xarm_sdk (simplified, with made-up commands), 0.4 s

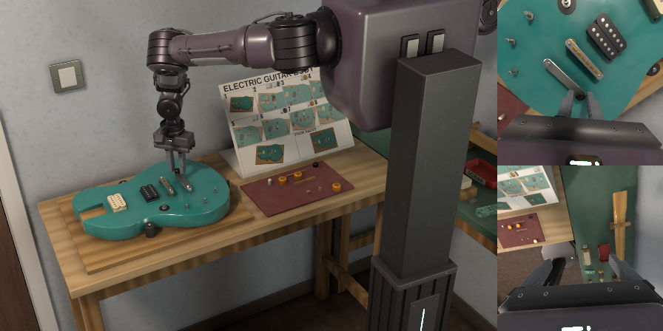R 378 -346 408, 0 0 -100, 0 -100 0, 110. L 521 384 99, 0 0 -100, 69 72 0, 25. Base. Camera -990 733 1045, 80 -30 -52, -37 -93 -3
right.set_servo_cartesian([377.5, -346.1, 408.5, -179.9, 0.1, 0.0])
right.set_gripper_position(850)
left.set_servo_cartesian([521.3, 383.6, 98.5, -179.9, 0.0, 136.0])
left.set_gripper_position(191)
base.move(0.0, 0.0, 0.0)

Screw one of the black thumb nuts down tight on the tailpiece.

right.set_servo_cartesian([377.5, -346.1, 408.4, -180.0, 0.0, 0.0])
left.set_servo_cartesian([521.6, 383.5, 98.7, -179.8, -0.1, 187.7])
